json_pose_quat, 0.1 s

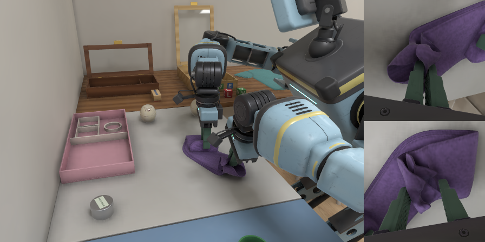R 480 32 40, -1 0 -100, -2 -100 0, 40. L 422 142 41, 5 -41 -91, 12 -90 42, 5. Base. Camera 607 741 452, -7 -90 -44, -100 7 1
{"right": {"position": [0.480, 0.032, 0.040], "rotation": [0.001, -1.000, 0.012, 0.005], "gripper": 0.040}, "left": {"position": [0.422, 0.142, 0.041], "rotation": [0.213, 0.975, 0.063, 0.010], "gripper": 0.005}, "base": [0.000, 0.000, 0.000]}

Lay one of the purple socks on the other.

{"right": {"position": [0.480, 0.023, 0.070], "rotation": [0.001, -1.000, 0.011, 0.005]}, "left": {"position": [0.423, 0.140, 0.043], "rotation": [0.197, 0.977, 0.081, 0.009], "gripper": 0.000}}
